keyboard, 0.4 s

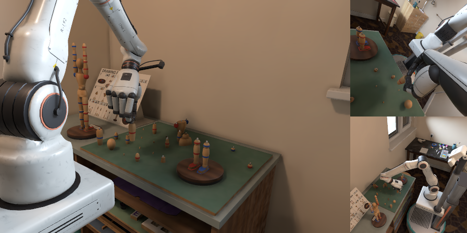R -151 286 859, 0 100 0, -10 0 -100, 0, tips 25 56 155, 26 76 157, 9 63 92, -14 60 82, -31 58 75. Base. Camera 435, 1 29 96, 100 -4 0

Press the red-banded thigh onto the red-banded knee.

> d79 r33 s32 q3 thumb 0 2 -1 index 1 -2 -1 middle 0 1 -2 ring 0 1 -3 little 0 1 -1
